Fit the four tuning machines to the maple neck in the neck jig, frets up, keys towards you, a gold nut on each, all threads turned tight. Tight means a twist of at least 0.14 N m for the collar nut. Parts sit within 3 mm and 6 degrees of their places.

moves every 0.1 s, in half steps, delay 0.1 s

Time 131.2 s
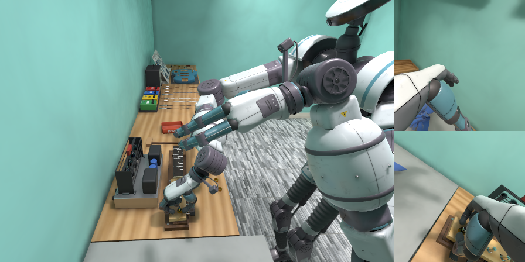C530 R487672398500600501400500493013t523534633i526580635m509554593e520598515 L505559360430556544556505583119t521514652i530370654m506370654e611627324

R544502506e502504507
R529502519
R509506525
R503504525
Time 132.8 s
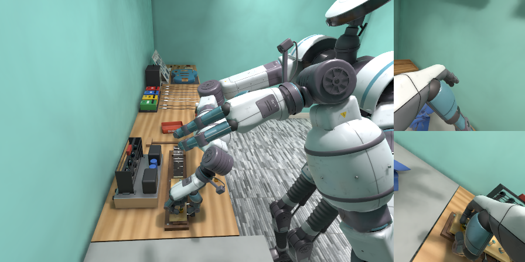C530 R492672399499600501400499493013t524535633i526583636m509554593e521599515 L505559360430556544556505583119t521514652i530370654m506370654e610627324

R499502524
R472504517
R456504505i500497500
R474500486e497494483
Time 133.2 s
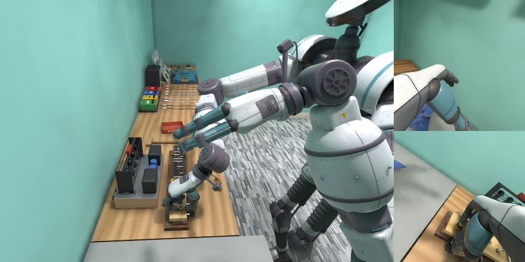C530 R488672403500600501400500493012t524535633i526581635m509554593e521599519 L505559360430556544556505583119t521514652i530370654m506370654e610627324

R498500473e498496473
R499502469i500501500
R500502475
R527502490
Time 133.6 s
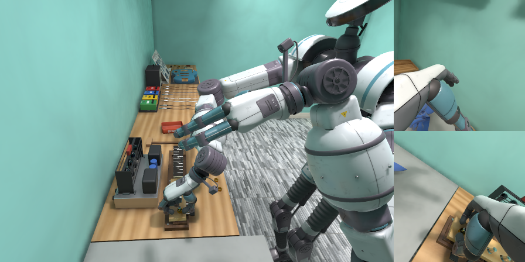C530 R486672398500600501400500493014t523533634i526581635m509554593e520598515 L505559360430556544556505583119t521514652i530370654m506370654e610627324

R545500508
R529502519e500500517
R508506524
R502504524
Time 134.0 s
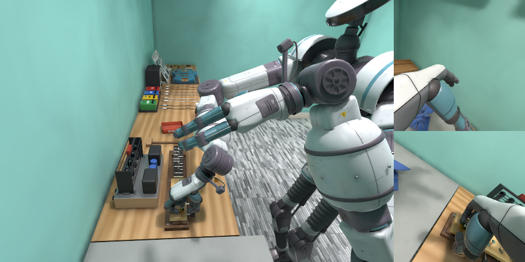C530 R492672399499600501400499493013t524535633i526583635m509554593e521599515 L505559360430556544556505583119t521514652i530370654m506370654e610627324

R499504524i500498500
R472504515
R456504499
R474500483e497492483
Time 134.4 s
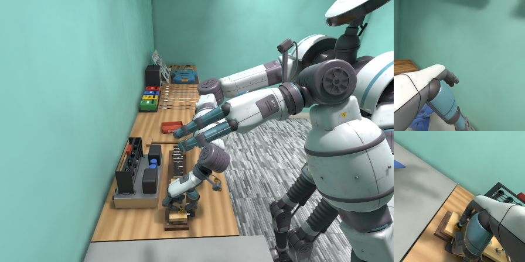C530 R489672403500600501400500493012t524535633i526581635m509554593e521599519 L505559360430556544556505583119t521514652i530370654m506370654e610627324

R498500476
R498502470
R500502475
R527502490t502502499i500501500
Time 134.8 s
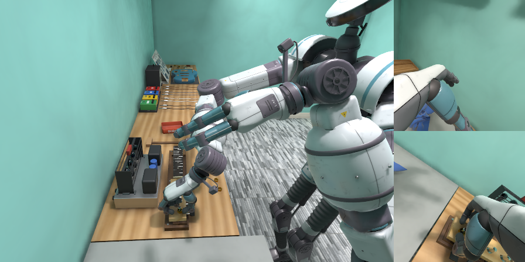C530 R486672398500600501400500493014t523533634i526581635m509554593e520598515 L505559360430556544556505583119t521514652i530370654m506370654e610627324

R545502508
R529502519e500500517
R508506524
R502504524t499500500
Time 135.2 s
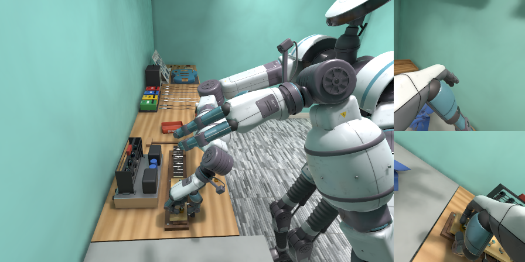C530 R492672399499600500400499493013t525535633i526583635m509554593e521599515 L505559360430556544556505583119t521514652i530370654m506370654e610627324

R508504524
R507504518i499498500
R506504508i499497500
hold
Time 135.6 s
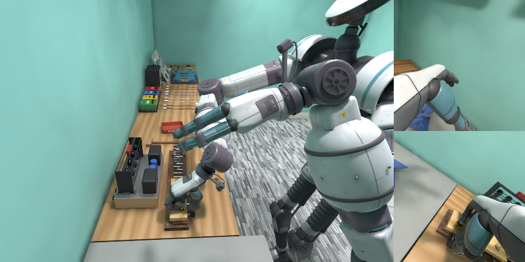C530 R492672403499600500400499493013t524535633i525584635m509554593e521599519 L505559360430556544556505583119t521514652i530370654m506370654e611627324

Ri500496500
hold
R489504500i500496500
R460504498i500496500e496492493
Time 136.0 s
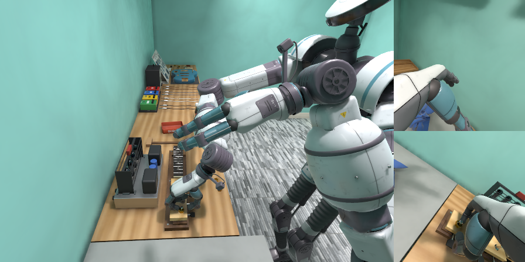C530 R492672403500600501400500493013t524535633i526583635m509554593e521599519 L505559360430556544556505583119t521514652i530370654m506370654e610627324

R459504491
R483500481
R501502473t501501500i500501500
R497502469i500502500
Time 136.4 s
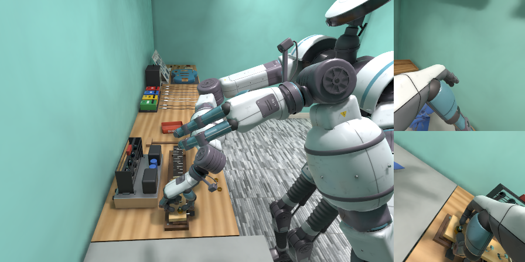C530 R487672400500600501400500493012t522534633i526579635m509554593e520598517 L505559360430556544556505583119t521514652i530370654m506370654e610627324

R505502477t503501500
R534502494t503501500i500502500e503502494
R543502511e502502510
R522504521t500501500e500502517
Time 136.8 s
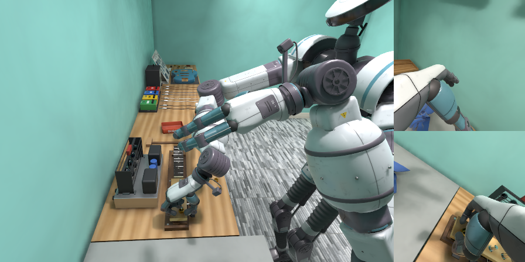C530 R490671397499600501400500493013t525535633i526582635m509554593e521598513 L505559360430556544556505583119t521514652i530370654m506370654e610627324

R506508525t499500500
R505504527
R492504520i499498500
R462504511i500497500
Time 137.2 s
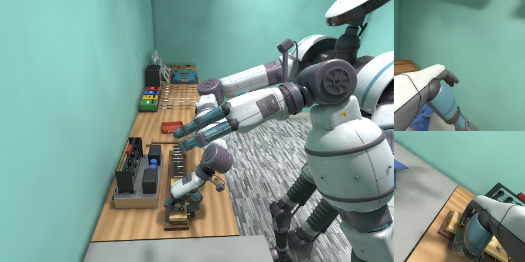C530 R492672402499600501400499493013t525535633i526584635m509554593e521599518 L505559360430556544556505583119t521514652i530370654m506370654e610627324

R459502496i500497500e497492492
R484500482e497494480
R501502473e499500472
R497504469i500501500
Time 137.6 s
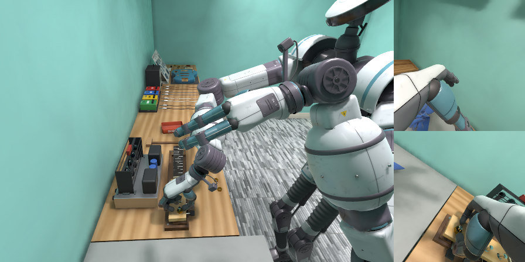C530 R487672400500600501400500493013t522533633i526581635m509554593e520597517 L505559360430556544556505583119t521514652i530370654m506370654e610627324

R505502477t502502500
R537504494t502502500
R543502511
R522504521
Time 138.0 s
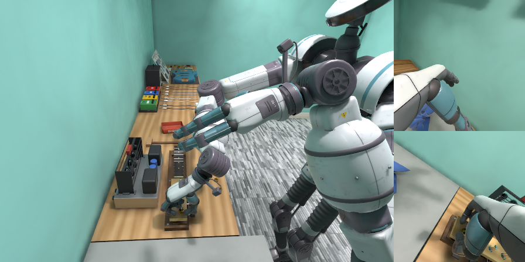C530 R490671397499600501400500493013t524535633i526581635m509555593e521599513 L505559360430556544556505583119t521514652i530370654m506370654e610627324

R505508524e498498520
R505504527
R493504521
R465504511i500497500
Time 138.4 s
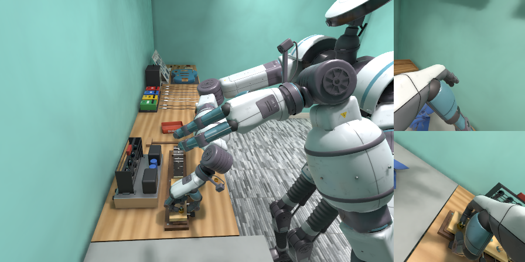C530 R491672402499600501400499493013t525535633i526584635m509554593e520598518 L505559360430556544556505583119t521514652i530370654m506370654e610627324

R460502495
R484500482t499500500
R498502473e499496472
R495504468t502502500i500501500
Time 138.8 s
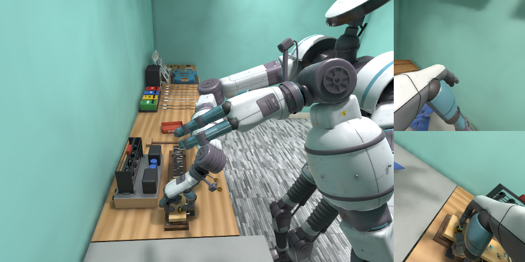C530 R487672401500600501400500493013t522534633i526581635m509554593e520598517 L505559360430556544556505583119t521514652i530370654m506370654e610627324

R505502477
R537504494t503502499
R541502512
R522504521t500500499
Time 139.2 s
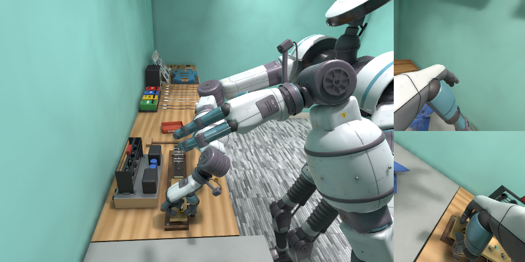C530 R490671397500600501400500493013t525535633i526582635m509555593e521598513 L505559360430556544556505583119t521514652i530370654m506370654e610627324

R505508524t499500500e498498520
R505504524
R493502521i500498500
R463504512i500497499
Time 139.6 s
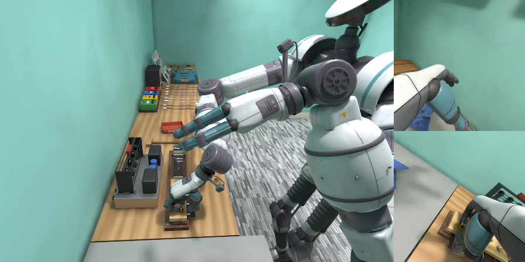C530 R491672401499600501400499493013t524535633i526584635m509554593e520598518 L505559360430556544556505583119t521514652i530370654m506370654e610627324

R459502496
R484500482i499499500
R501500473i500500501e499496472
R495504468
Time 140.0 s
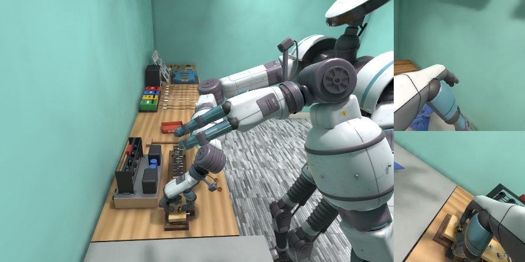C530 R487672401500600501400500493013t522534633i526581635m509554593e520598517 L505558361430556544556505583119t521514652i530370654m506370654e610627324

R494502480t503501500i500501500
R506504503t503502500
R512502517t502503499
R510500518
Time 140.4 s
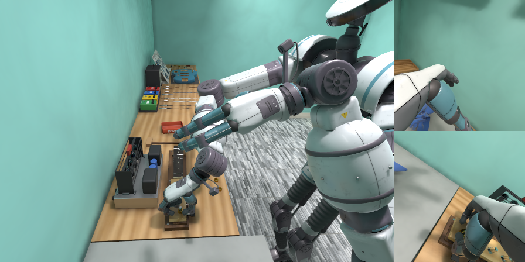C530 R487672398500600501400500493013t525534634i526581635m509554593e520598514 L505559360430556544556505583119t521514652i530370654m506370654e610627324

R507500510
hold
Rt499500500
Rt499499500
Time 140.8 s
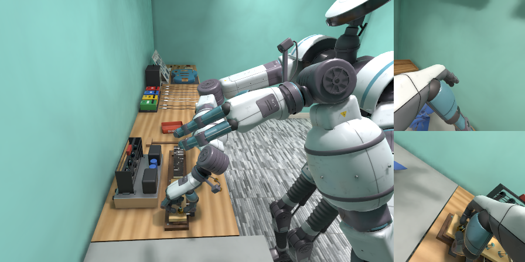C530 R488672400500600501400500493011t526536633i526582635m509554593e520598516 L505559360430556544556505583119t521514652i530370654m506370654e610627324

hold
R501498501t499498500i499501500
R500494500
R500488500i500501500
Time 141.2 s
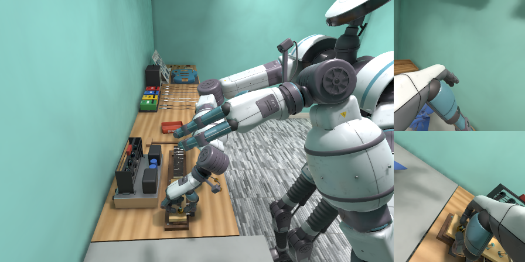C530 R489672400500600501400500493013t524534633i526582635m509554593e520598516 L505559360430556544556505583119t521514652i530370654m506370654e610627324

R500478500
R500468500e493480502
R499462501e492474500
R506460508500498500500
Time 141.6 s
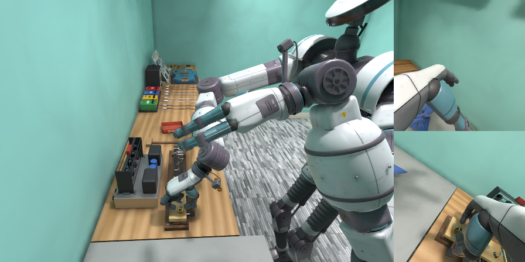C530 R488666400500600501400500493014t524534633i526583635m509554593e520596517 L505559360430556544556505583119t521514652i530370654m506370654e610627324

R520462519500494500500
R539472540500488500500
R559486563500482500500e501488576
R572498578501478499500e506490592
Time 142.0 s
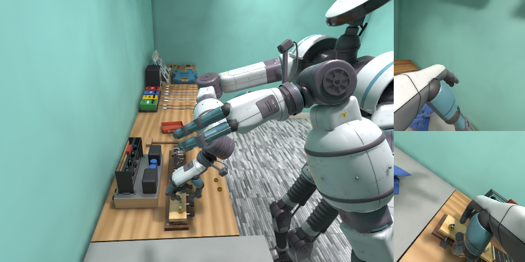C530 R494659406499600500401499487014t524534633i526583635m509554593e519592523 L505559360430556544556505583119t521514652i530370654m506370654e611627324

R576500582500478497500e513492596
R576502579500478497500e519494596
R576506579499476499500e523494594
R576518579500476497500e527500593
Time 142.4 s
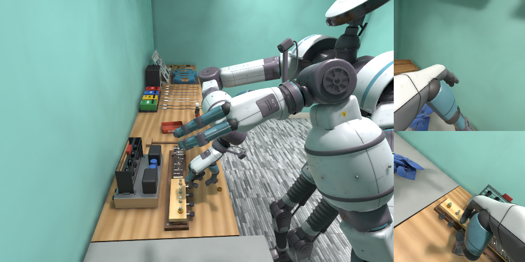C530 R511659423499600500404499471014t524534633i526583635m509554593e521590543 L505559360430556544556505583119t521514652i530370654m506370654e610627324

R572532578501478499500e533506587
R565548568501480499500e535514576
R556568557500484497500e535526562
R539576540500488497500e529532542
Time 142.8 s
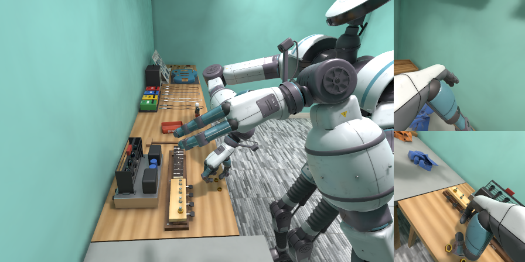C530 R526668439499600500410499456014t524534633i526583635m509554593e528592562 L505559360430556544556505583119t521514652i530370654m506370654e611627324

R519570521e519532518
R504550504e511522503
R501526499e504512499
hold
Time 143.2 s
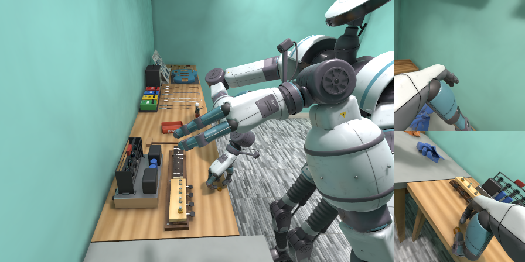C530 R529681443500600500412500452014t524534633i526583635m509554593e533598567 L505559360430556544556505583119t521514652i530370654m506370654e610627324

hold
hold
hold
hold
R500500500
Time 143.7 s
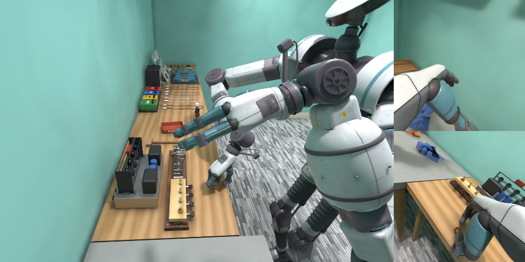C530 R529681442500600500412500452014t524534633i526583635m509554593e533598567 L505559360430556544556505583119t521514652i530370654m506370654e610627324

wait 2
R500502500
R500506500500504500500
R500510500499506501500
R500512500499508501500
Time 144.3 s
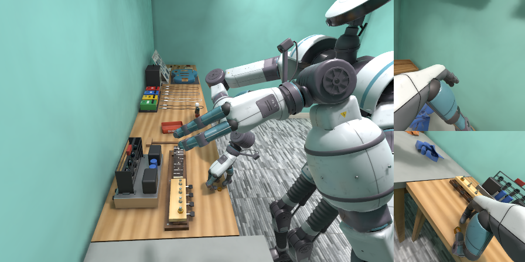C530 R529681442500600500411500454014t524534633i526583635m509554593e533599566 L505559360430556544556505583119t521514652i530370654m506370654e610627324

R501512501
R500510500
R500510500
R500508500
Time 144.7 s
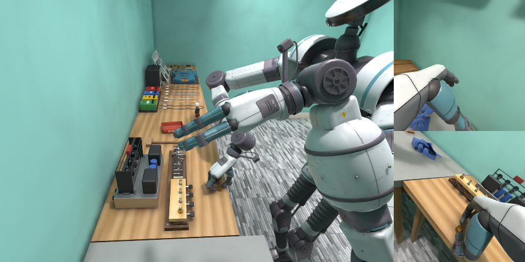C530 R529684442499600499410499457014t524534633i526583635m509554593e534602566 L505559360430556544556505583119t521514652i530370654m506370654e610627324

hold
R500502500
R500504500
hold
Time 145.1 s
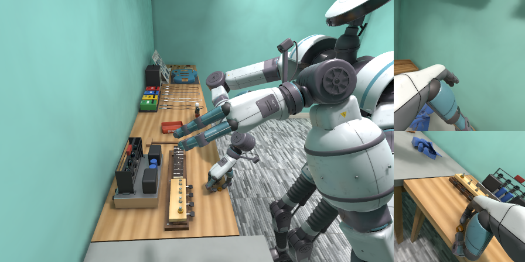C530 R529685442499600499410499456014t524534633i526583635m509554593e534602566 L505559360430556544556505583119t521514652i530370654m506370654e610627324

R500504500
R500506500i500500501
R500500500
hold
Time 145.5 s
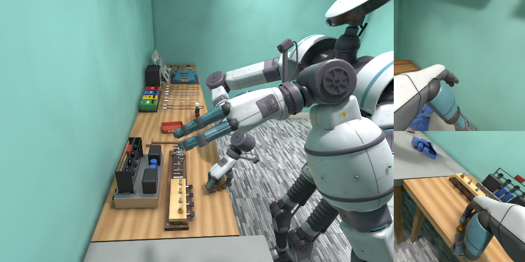C530 R529685442499600499410499457014t524534633i526582634m509554593e534603566 L505559360430556544556505583119t521514652i530370654m506370654e610627324

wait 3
Ri499501501
Rt500501501i500499501
Rt500505500i500495500
R501502501501498499500
R501502501501496499500i501495500
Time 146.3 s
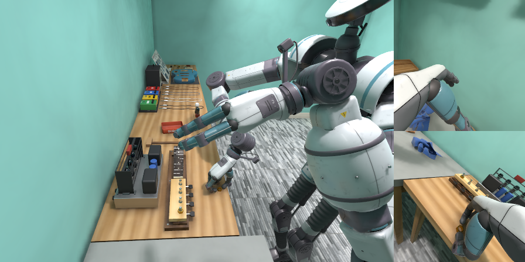C530 R529685442499600499410499456012t524535633i526581635m509554593e534602566 L505559360430556544556505583119t521514652i530370654m506370654e610627324

R500502500500494500500i501495500
R500500500500494500500t500501500
R500500500500494500500t500497500i499500500
Rt500499499i500499499m500500499
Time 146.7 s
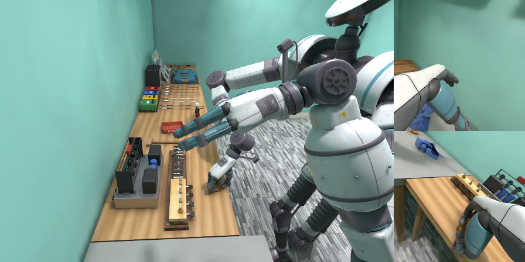C530 R529685443499600500412499453006t524538633i527575635m509554593e534602567 L505559360430556544556505583119t521514652i530370654m506370654e610627324

R500502500500496500500t500502498i500498498m500500496
R500500500500494500500t501506498i501495498
R500496500m500500496
R500482500500498500500m500500496
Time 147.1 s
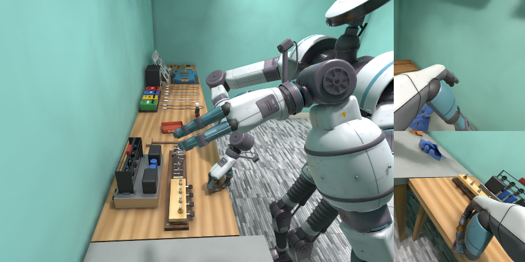C530 R529685443499600500413499450005t524538632i527574634m509554590e534601567 L505559360430556544556505583119t521514652i530370654m506370654e610627324

R499464499i501495498m500500496
R487444490500496500500t500504499m500500496e484462499
R474434481500490500500m500500496e477448495
R453436465500482500500t500505499i501495498m500500496e473442485
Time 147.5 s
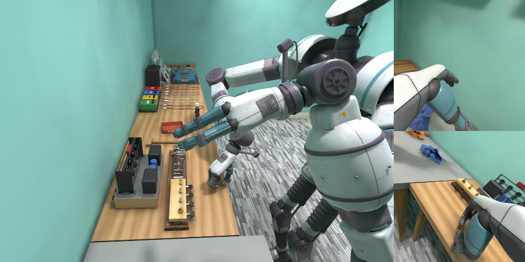C530 R529678442499600500414499448004t525539632i527574634m509554585e533597568 L505559360430556544556505583119t521514652i530370654m506370654e610627324

R434448453501476499500e470444476
R421462443501474499500m500501497e470448468
R418474441499472499500e471454461
R418486441499472499500e472460457
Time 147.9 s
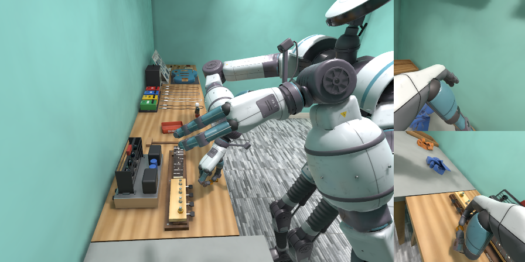C530 R516666433499600501424500435004t524539633i527574635m509554581e526585563 L505559360430556544556505583119t521514652i530370654m506370654e610627324

R417496442500470500500e474466450
R417500442499470501500e475468445
R421502443497472500500e478470442
R434502453497478500500e481476448
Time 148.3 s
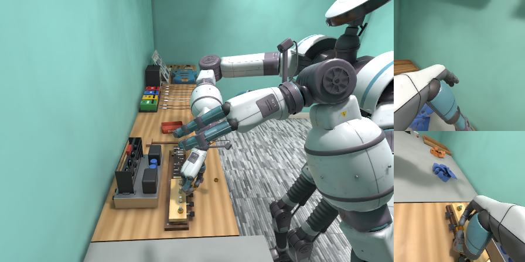C530 R498664420499600501440500420005t524539633i527574635m509555579e520576551 L505559360430556544555505583119t521514652i530370654m506370654e610627324

R448500464499484501500
R473504482500490500500
hold
hold
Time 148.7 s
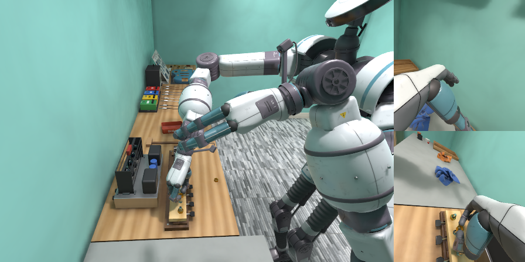C530 R487665412500600501451501413005t524539633i527574635m509555579e517572542 L505559360430556544556505583119t521514652i530370654m506370654e610627324

hold
hold
hold
hold
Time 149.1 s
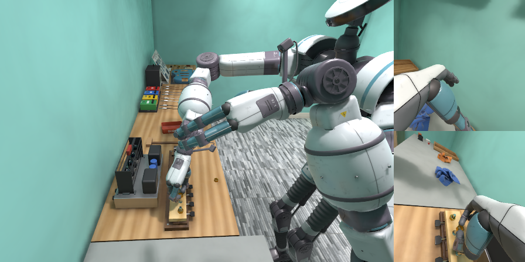C530 R487664412500600500451500413005t524539633i527574635m509555579e517572542 L505559360430556544556505583119t521514652i530370654m506370654e610627324

R500502500
R500504500499500501500
R500508500
R500510500
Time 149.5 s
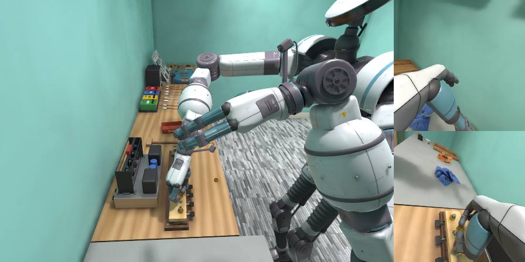C530 R487665412499600500451500413005t524539633i527574635m509555579e517573542 L505559360430556544556505583119t521514652i530370654m506370654e610627324

R500512500
R500512500
R500512500
R501512501
